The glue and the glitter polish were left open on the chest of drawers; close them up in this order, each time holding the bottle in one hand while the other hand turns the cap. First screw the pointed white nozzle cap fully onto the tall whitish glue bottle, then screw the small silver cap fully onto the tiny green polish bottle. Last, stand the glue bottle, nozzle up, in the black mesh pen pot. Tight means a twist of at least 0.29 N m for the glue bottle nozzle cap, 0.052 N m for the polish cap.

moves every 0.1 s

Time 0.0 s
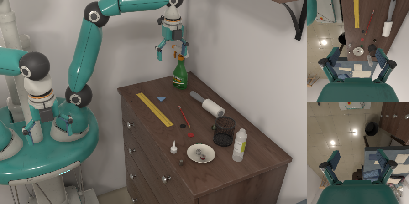C533 R426653434500600500590500543096e362607463 L518643546500600500591500542096e447600548

R500499500500500500472 L500499500500500500470
R502500501501502498500 L504501497499499499500
R505503501502504495500 L510506491498497498500
R510508501505509490500 L520513482497494496500
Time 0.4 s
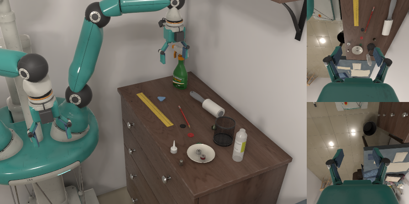C533 R428654434505600502592494538073e361607463 L521645543502600498589499545079e448600548

R516513502509514485500 L532520472495492493500
R522516503513518481500 L540524465494490491500
R525518504517520478500 L543526462493488490500
R526520504519520477500 L544527461491488490500
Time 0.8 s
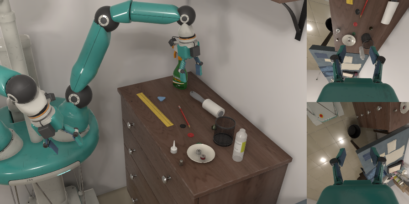C533 R438662435536592518592462507068e354606460 L538656528516598491580493559066e457603546

R526520504521520477500 L544527461491488490500
R526519504524519479500 L545527461491488491500
R526519503525517480500 L545527461490489491500
R526519503527515480500 L545527461489489491500
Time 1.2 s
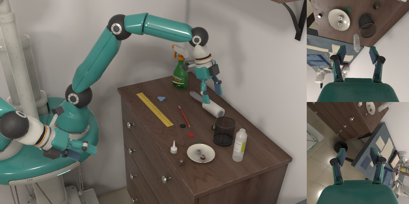C533 R449671437568566533573441466068e351608454 L558669511530593481568492573066e469609541

R525519503528514481500 L545527461489489491500
R524518502527512483500 L544526462489489491500
R522517502526509484500 L542525464489490492500
R517512501521506487500 L534520471491492494500
